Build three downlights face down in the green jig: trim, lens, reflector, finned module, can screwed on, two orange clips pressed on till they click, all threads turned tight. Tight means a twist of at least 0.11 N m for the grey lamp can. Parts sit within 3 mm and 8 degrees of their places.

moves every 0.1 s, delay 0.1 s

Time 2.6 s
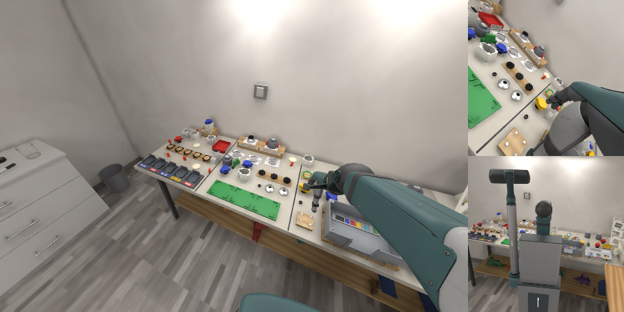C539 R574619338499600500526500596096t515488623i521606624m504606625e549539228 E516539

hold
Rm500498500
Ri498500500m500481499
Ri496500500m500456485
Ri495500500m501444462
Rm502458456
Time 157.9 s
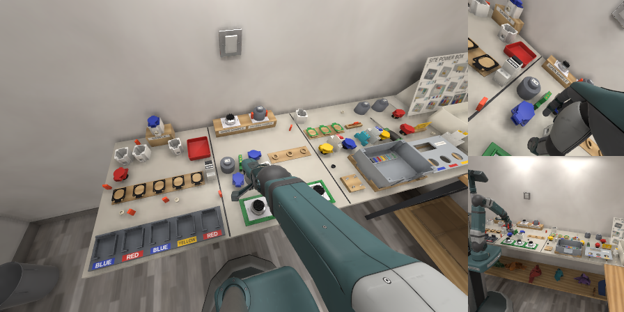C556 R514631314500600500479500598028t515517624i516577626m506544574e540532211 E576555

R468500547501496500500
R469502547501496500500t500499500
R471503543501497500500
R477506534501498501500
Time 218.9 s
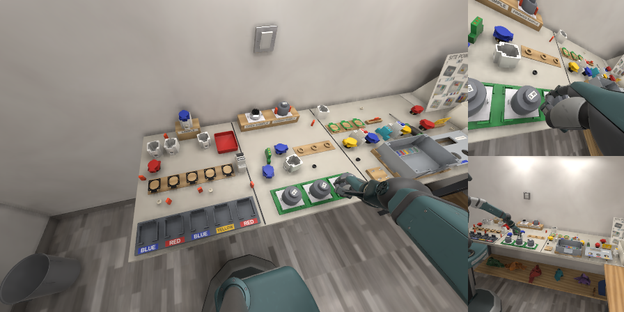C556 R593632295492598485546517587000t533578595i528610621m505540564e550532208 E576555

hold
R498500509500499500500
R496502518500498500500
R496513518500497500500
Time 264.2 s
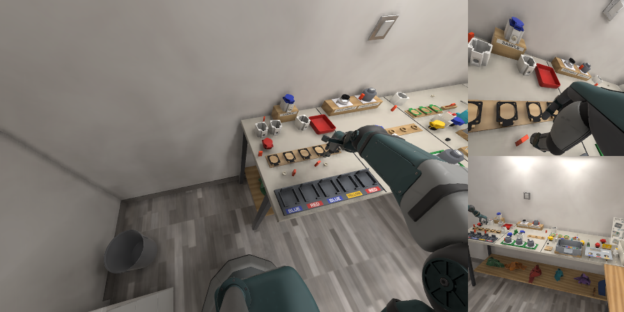C556 R599631346492600505549500587016t515525624i515569625m507543574e561546240 E576555

R505516497507516510500
R505517497508516509500
R504516497509516509500
R503517497509515509500
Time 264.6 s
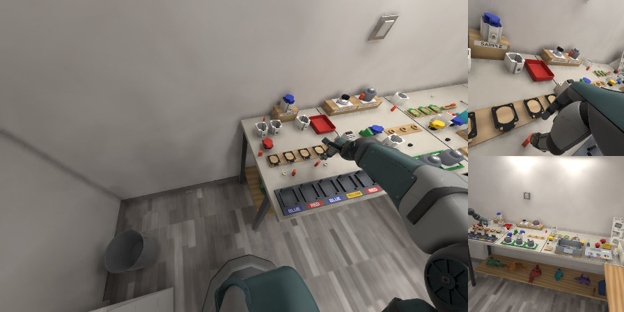C556 R600638345481597517567500574016t515525624i515569625m507543574e563547240 E576555

R502522498507511507500
R501526498504507504500
R501525499502503502500
R501520500
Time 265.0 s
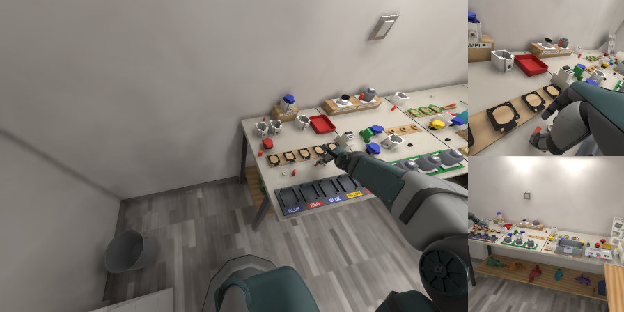C556 R600647345476593529577500564016t515525624i515569625m507543574e564548242 E576555

R500511500
hold
hold
Rt500505500i500495500
hold
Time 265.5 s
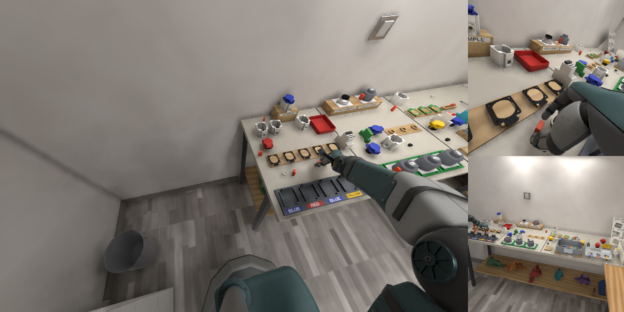C556 R600651345476593529577500564016t515525624i515569625m507543574e565550244 E576555

Ri500495500
Rt500504500i501495500
Rt500503500i501495500
Rt500503500i501495500
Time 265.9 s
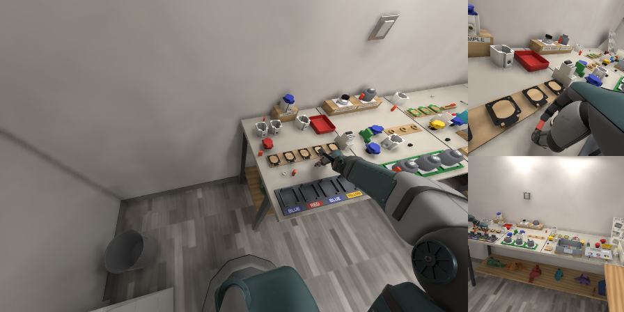C556 R600651345476593529577500564008t515530624i515563626m507543574e565550244 E576555

Rt500501499i500497499
Rt500502499m500500499
R500500500500499499500m500500498
R500500500497495497500m500500497
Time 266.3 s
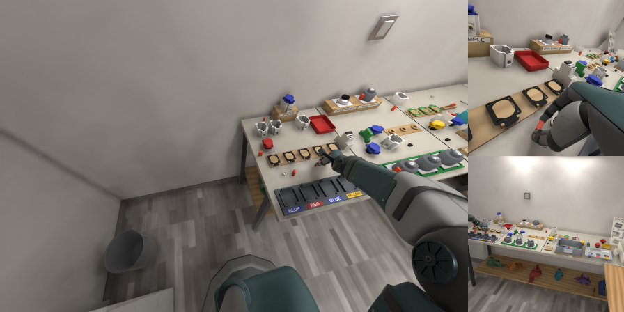C556 R600651345476593529577500564007t515530624i516561625m507544573e565550244 E576555

R500501501494491495500
R499501502492489493500
R499502502493488493500
R499502501493488493500
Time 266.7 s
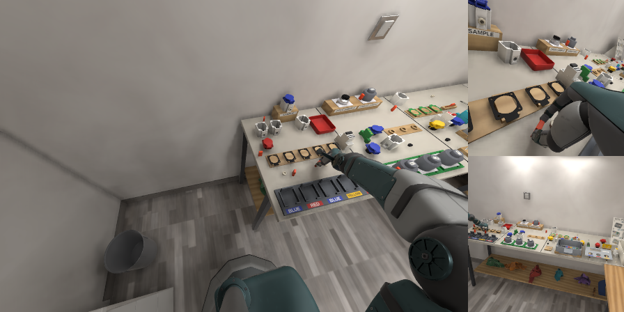C556 R600651345479596520570500572007t515531624i516561625m507544571e565551245 E576555

R499502501494488493500
R499501501495488493500
R499501501495488493500
R499502501495488493500
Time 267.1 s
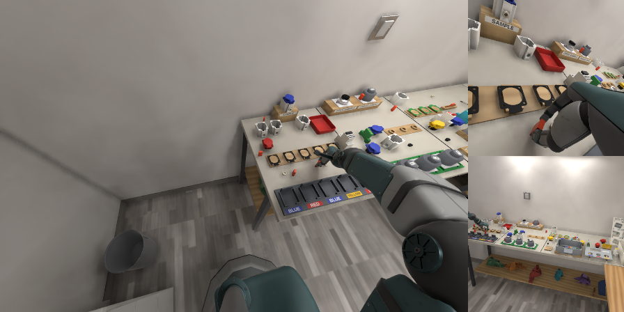C556 R600652345487599509557500582007t515531624i516561625m507544571e565552247 E576555

R499502501496489493500
R499501501498493495500
R499500500499497498500
hold
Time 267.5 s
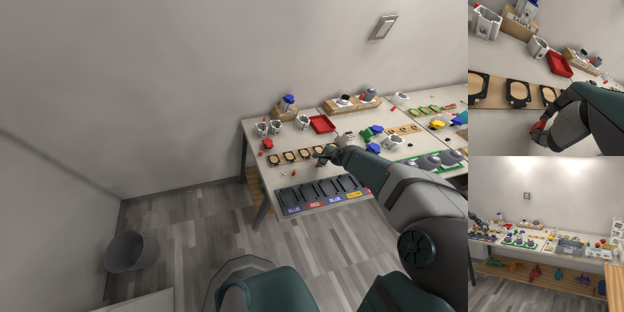C556 R600652345496600502544500590007t515531624i516561625m507544571e565553248 E576555

R500500500
R500498500
R500487500
R500472500
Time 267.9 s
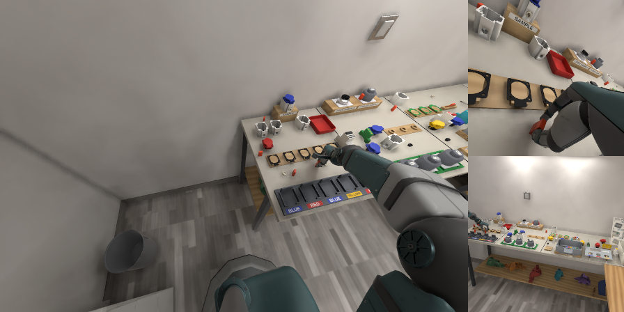C556 R600652345496600502544500590007t515531624i516561625m507544571e565553248 E576555

R499457499
R496450497
R484455488500498500500
R471465477500496500500
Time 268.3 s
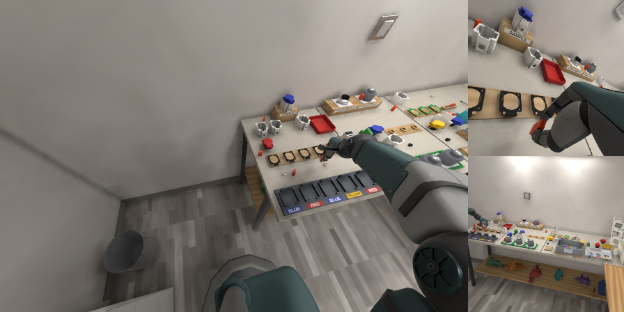C556 R600637345496600502544500590007t515531624i516561625m507544571e562548242 E576555

R461480469500495500500
R457491466500495500500
R455499465499494501500
R454500465499493501500
